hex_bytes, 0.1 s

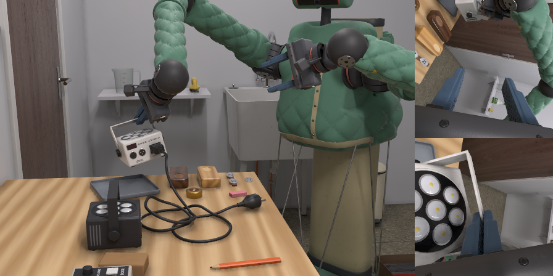R -192 265 1371, -49 63 61, -40 -78 49, 3. L 157 134 1235, -74 36 57, -20 -92 32, 54. Camera 1276, 0 23 97, 100 1 0

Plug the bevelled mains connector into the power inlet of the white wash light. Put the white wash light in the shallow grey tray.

8527F684479587F860FF4800800800800800800833
